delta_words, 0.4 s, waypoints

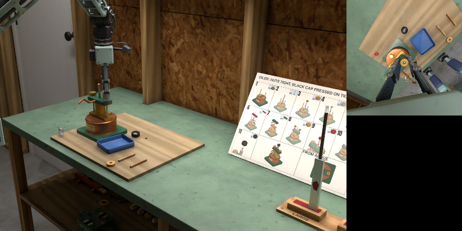R -246 473 1448, -1 100 -1, 18 -1 -98, 25. Base. Camera 650, 0 36 93, 100 0 0

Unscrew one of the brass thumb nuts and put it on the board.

R up 3 away 1 tipaway 1 ccw 47 close 25 B500500500
